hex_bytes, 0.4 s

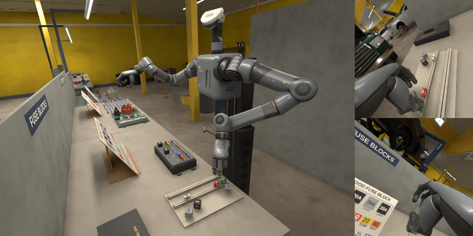R -369 192 1219, -38 92 -12, -88 -40 -25, 13, tips 17 26 108, 26 67 109, 6 44 75, -13 41 67. L 152 516 721, -1 100 1, 25 -1 97, 40, tips 17 -19 124, 26 -75 124, 6 -75 125, -13 -40 66. Base. Camera 626, -2 33 94, 100 6 0

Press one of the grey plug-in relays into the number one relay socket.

800800800800800800DC88008008008008008008008008008008008005FB6B49AF800800800958800800800800800800800800800800800800800800800
